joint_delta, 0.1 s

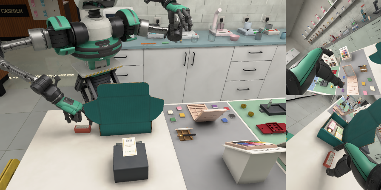R joints 97 94 -108 122 101 -47 -35, 375 -298 922, -4 -3 -100, 58 81 -5, 81, tips 15 12 125, 21 106 124, 4 110 126, -10 40 66, -22 39 60. L joints 75 53 -30 124 57 -91 40, 491 189 1271, 42 -7 -91, -89 16 -42, 96, tips 15 12 123, 23 -106 124, 6 -106 125, -10 -40 66, -21 -39 60. Torso joints 290. Base. Camera 1084 -457 1485, -67 51 -54, 60 80 0

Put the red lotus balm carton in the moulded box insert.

R499498499499499502500502t501500500i500504498m500504499l500500500
